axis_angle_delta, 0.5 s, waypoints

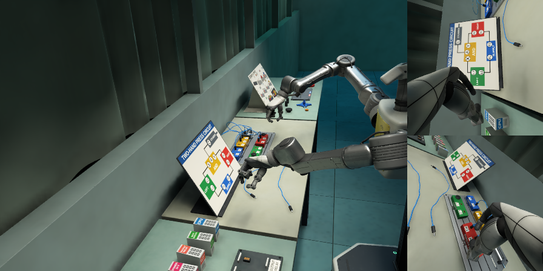R 603 -355 156, 0 0 -100, 83 56 0, 13, tips 16 30 122, 18 71 124, 7 47 80, -11 44 71. L 688 386 181, 52 44 -73, -68 73 -4, 12, tips 16 -31 123, 18 -71 124, 7 -47 80, -11 -43 71. Base. Camera 523 1527 899, 24 -89 -40, -97 -23 -8

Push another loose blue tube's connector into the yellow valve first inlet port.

right position: -0.1 -0.2 -0.1; rotation: 0.83 -0.54 -0.12 0.2; gripper: 1.2; thumb: 0.0 0.0 0.0; index: 0.0 0.1 0.0; middle: 0.0 0.0 0.0; ring: 0.0 0.0 -0.1
left position: -0.1 -0.2 0.1; rotation: 0.98 -0.05 0.20 0.3; gripper: 1.2; thumb: 0.0 0.0 0.0; index: 0.0 0.0 0.0; middle: 0.0 0.0 0.0; ring: 0.0 0.0 0.0
base: 1.1 3.6 4.9
